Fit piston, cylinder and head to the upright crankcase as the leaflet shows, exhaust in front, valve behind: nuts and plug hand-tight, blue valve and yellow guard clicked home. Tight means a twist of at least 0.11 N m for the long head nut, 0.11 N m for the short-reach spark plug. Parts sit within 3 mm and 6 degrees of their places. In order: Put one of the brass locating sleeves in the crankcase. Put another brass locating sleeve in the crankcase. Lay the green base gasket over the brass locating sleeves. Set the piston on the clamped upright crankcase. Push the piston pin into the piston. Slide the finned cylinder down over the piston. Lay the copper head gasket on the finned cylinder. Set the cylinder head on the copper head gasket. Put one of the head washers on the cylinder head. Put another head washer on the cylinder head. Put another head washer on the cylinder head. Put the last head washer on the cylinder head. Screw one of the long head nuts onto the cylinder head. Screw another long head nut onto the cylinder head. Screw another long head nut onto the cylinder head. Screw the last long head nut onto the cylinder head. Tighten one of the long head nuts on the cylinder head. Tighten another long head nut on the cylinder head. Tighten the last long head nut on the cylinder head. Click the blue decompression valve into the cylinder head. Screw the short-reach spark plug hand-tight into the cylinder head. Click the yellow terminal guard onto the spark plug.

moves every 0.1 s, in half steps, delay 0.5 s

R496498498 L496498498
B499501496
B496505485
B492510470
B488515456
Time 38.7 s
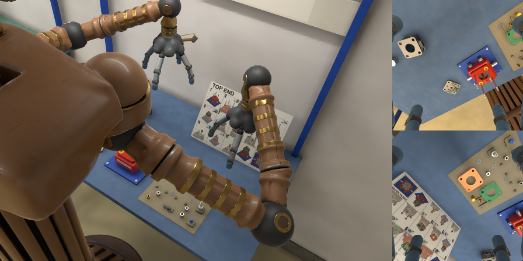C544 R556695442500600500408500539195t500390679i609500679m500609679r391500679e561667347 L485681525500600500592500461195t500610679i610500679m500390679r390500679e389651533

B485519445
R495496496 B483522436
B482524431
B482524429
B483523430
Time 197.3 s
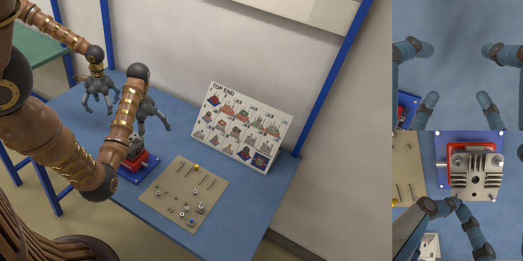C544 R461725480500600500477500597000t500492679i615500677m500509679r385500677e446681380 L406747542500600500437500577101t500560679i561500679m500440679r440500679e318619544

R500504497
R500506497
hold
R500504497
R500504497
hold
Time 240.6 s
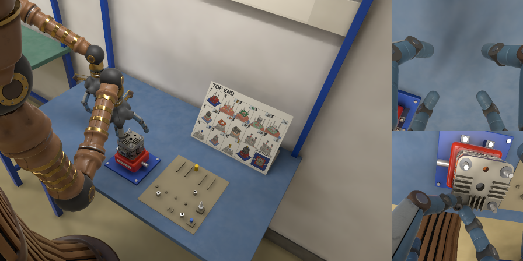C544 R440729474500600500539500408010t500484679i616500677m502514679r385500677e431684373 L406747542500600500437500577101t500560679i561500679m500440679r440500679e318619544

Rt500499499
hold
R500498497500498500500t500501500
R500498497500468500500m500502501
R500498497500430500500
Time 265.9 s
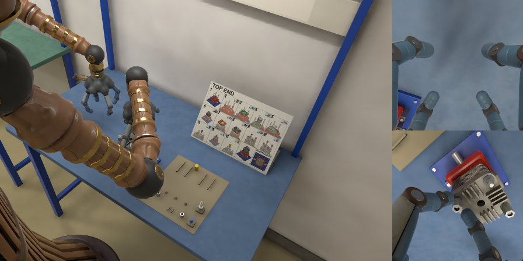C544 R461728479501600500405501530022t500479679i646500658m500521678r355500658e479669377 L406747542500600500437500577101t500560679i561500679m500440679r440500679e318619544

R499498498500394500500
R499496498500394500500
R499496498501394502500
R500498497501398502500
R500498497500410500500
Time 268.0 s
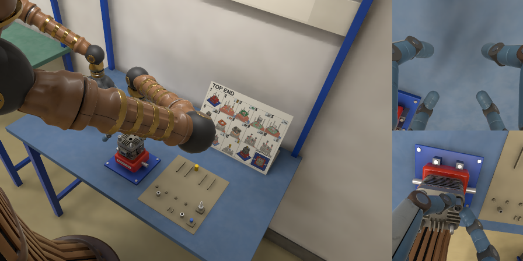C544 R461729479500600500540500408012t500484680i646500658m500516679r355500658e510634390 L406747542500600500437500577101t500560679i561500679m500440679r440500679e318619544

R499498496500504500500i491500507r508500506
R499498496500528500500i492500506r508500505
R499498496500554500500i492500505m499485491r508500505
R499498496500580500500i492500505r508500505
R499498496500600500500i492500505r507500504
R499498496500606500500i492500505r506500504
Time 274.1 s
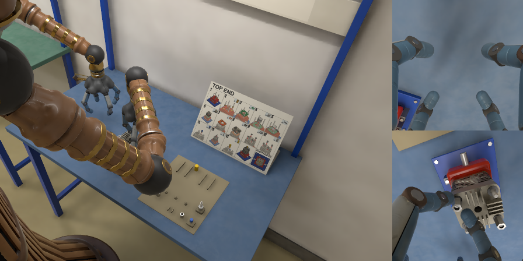C544 R461728479501600500400501497022t500479679i646500657m500521679r354500657e486664378 L406747542500600500437500577101t500560679i561500679m500440679r440500679e318619544

R499498498501394502500
R500496497501398502500
R500496497501412502500
R499498498501432502500
R500498497500464500500
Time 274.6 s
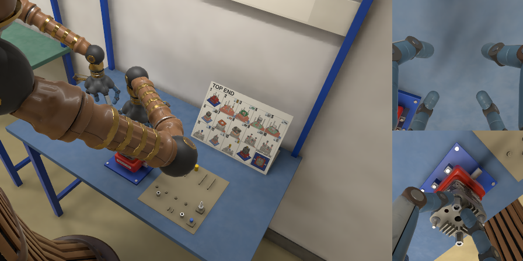C544 R461728479501600500451500413022t500479679i646500657m500520679r354500657e501649384 L406747542500600500437500577101t500560679i561500679m500440679r440500679e318619544

hold
hold
R498500497
R498504497501502502500t500503500m500498500
Rt500505500m500495500
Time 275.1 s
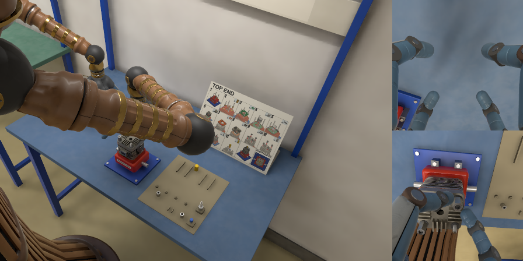C544 R461728479500600500531500405022t500479679i646500657m500520679r354500657e510635390 L406747542500600500437500577101t500560679i561500679m500440679r440500679e318619544

Rt500505500
Rt500505500m500495500
Rt500505500m500495500
Rm500495500
Rt500504497i499500501m500494496r501500501
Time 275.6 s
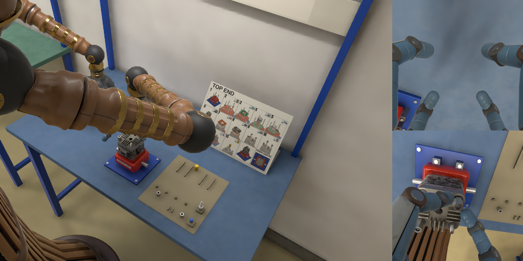C544 R461729479500600500540500408021t500479679i646500657m500520679r354500657e510635390 L406747542500600500437500577101t500560679i561500679m500440679r440500679e318619544

Rt500508495i494500505m500488493r505500505
R500498497500504500500t500512493i492500506m500483490r508500506
R500498497500528500500i492500506m500484491r508500506
R500498497500556500500i492500506r508500506
R499498496500580500500t500511494i492500506r508500506
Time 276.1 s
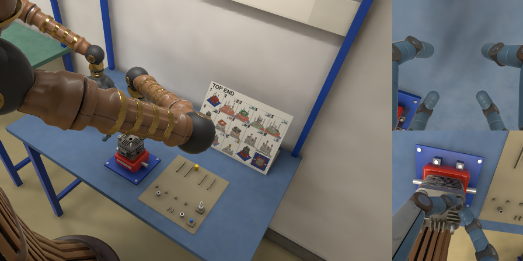C544 R461729479500600501540501408009t500486680i646500657m500515680r354500657e510635390 L406747542500600500437500577101t500560679i561500679m500440679r440500679e318619544

R499498496500598500500i492500505r508500505
R499498496500606500500i492500505r508500505
R499498496500608500500i492500505r508500505
R499498496499608498500i492500505r508500505
R499498496499608498500i492500504r509500505
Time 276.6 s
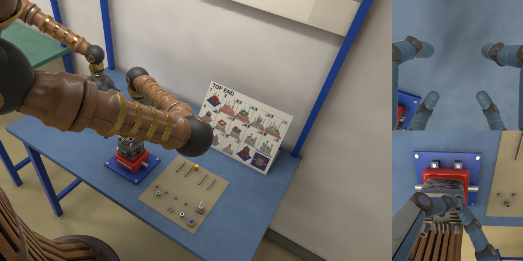C544 R461729480500600500519500402006t500487679i637500664m500513679r363500665e508638388 L406747542500600500437500577101t500560679i561500679m500440679r440500679e318619544

R499500496500608500500i491500504r507500504
R499500496500610500500
R498498494499612498500i496500502r504500501
R498500494499612498500
R496500495499612498500
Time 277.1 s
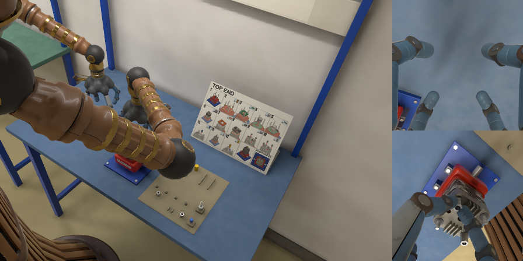C544 R461729480499600501435500424005t500487679i626500672m500512678r374500672e497653381 L406747542500600500437500577101t500560679i561500679m500440679r440500679e318619544

R496500495499612498500
R496500495500610500500m503484491e441528504
R498500497500608500500
R498500497499608498500
R496500495499608498500
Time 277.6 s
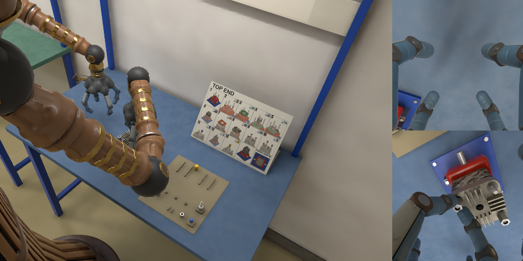C544 R461729480499600501405499530008t500486679i616500676m499514679r384500677e480668377 L406747542500600500437500577101t500560679i561500679m500440679r440500679e318619544

R496498495500606500500e462512505
R496498495502604499500m499485491
R496500498502602499500
R496498498500600500500
R498498497500600500500
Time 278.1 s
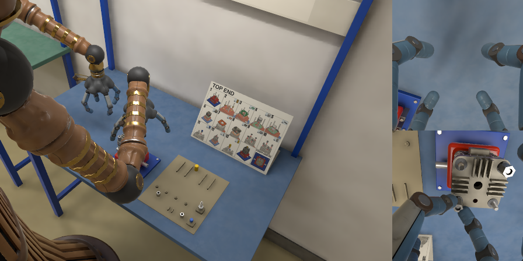C544 R461729480499600500480500598008t500486679i616500677m500514679r384500677e463676376 L406747542500600500437500577101t500560679i561500679m500440679r440500679e318619544

R498498497500600500500
R498498497500598500500e490502507
R499498498500582500500
R499498498500562500500t500508496m497486493
R499498498502536499500t500504498m499494497
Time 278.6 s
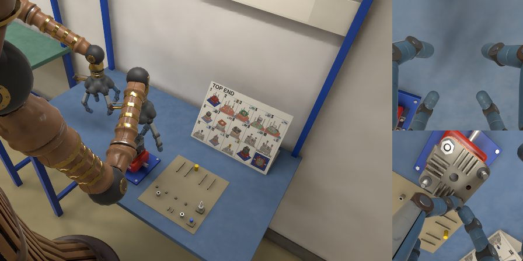C544 R461729479499600500572500570005t500489678i616500677m501513679r384500677e452680377 L406747542500600500437500577101t500560679i561500679m500440679r440500679e318619544

R498500497502512499500t500501500m500500499
R498500497500502500500t500500499m500501499
Rt500499499m500501499
Rt500498499m500501500
Rt500496500i504500498m499503500r496500498
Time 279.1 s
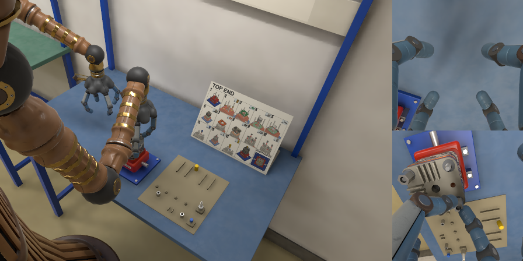C544 R461729479499600500600501499007t500487679i616500677m502514679r384500677e448681378 L406747542500600500437500577101t500560679i561500679m500440679r440500679e318619544

Rt500494500i515500492m498505500r483500491
Rt500496500i517500491r480500489
Ri521500487m499502500r483500490
R500498497500496500500i516500488r485500489
R500498497500466500500i512500491r489500492
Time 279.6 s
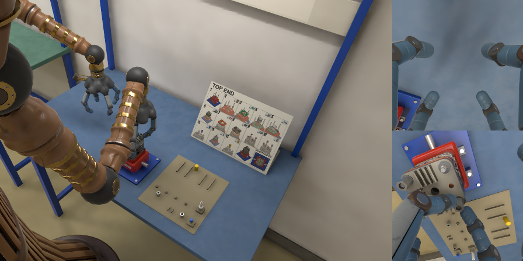C544 R461729479500600500599500488013t500485679i616500677m502517679r384500677e447681378 L406747542500600500437500577101t500560679i561500679m500440679r440500679e318619544

R500496497502428499500r492500494
R500496497502408499500i504500497
R502496496500402500500i501500499r499500499e530492503
R502496496500400500500
R502496496500400500500
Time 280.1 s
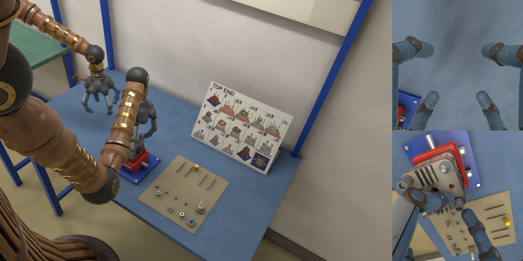C544 R461729479500600500599500489022t500480679i639500663m501521679r362500664e448681378 L406747542500600500437500577101t500560679i561500679m500440679r440500679e318619544

R498498497500400500500r498500498e537488503
R498498497500398500500
R500498497500398500500
R500498497500396500500r497500497e550482504
R499498496500394500500
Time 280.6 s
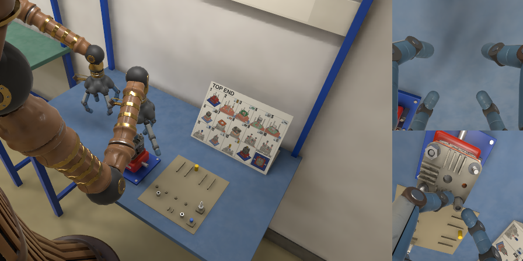C544 R461728480500600501575500567022t500479679i646500658m501521679r356500659e452680377 L406747542500600500437500577101t500560679i561500679m500440679r440500679e318619544

R502498496500394500500
R500498497500394500500e562470507
R500498497500394500500
R499498496500394500500
R500498497501394502500
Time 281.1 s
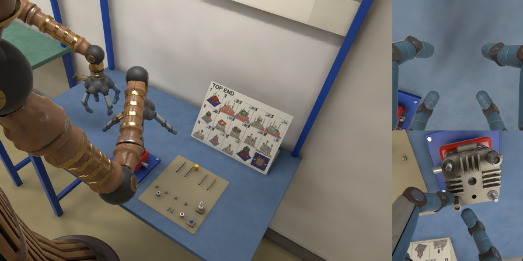C544 R461728480500600500485500599022t500479679i646500658m501521679r356500660e462677376 L406747542500600500437500577101t500560679i561500679m500440679r440500679e318619544

R500498497500394503500
R500498497500394500500e569446519
R499498496500392500500
R500498497500392500500
R500498497501394502500
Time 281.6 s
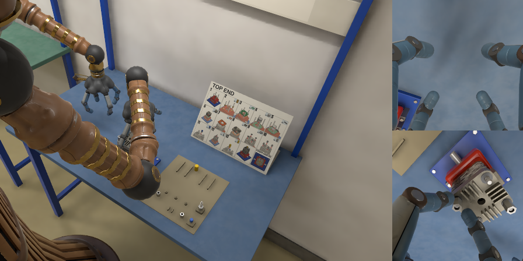C544 R461728479501600500408501538022t500479679i646500658m501521679r356500660e478669377 L406747542500600500437500577101t500560679i561500679m500440679r440500679e318619544

R500498497500394503500
R500496497498394501500
R499496498501394502500
R499498498501398502500m500499500
R499498498501412502500
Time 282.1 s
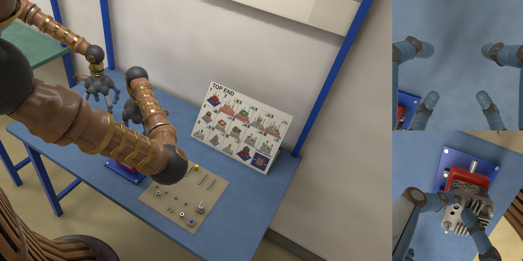C544 R461728479501600500420501440021t500479679i646500658m500521679r356500660e496655381 L406747542500600500437500577101t500560679i561500679m500440679r440500679e318619544

R499498498501432502500
R499498498501464502500
R500498497
hold
hold
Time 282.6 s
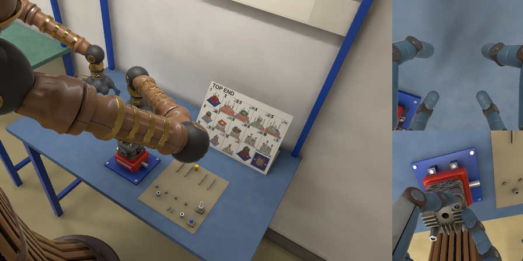C544 R461728479500600500509500400022t500479679i646500658m500521679r356500660e508639388 L406747542500600500437500577101t500560679i561500679m500440679r440500679e318619544

R499500498
R500502497t500503500m500497500r498500498
Rt500505500m500494500
R499500496
Rt500505500m500494499r497500497
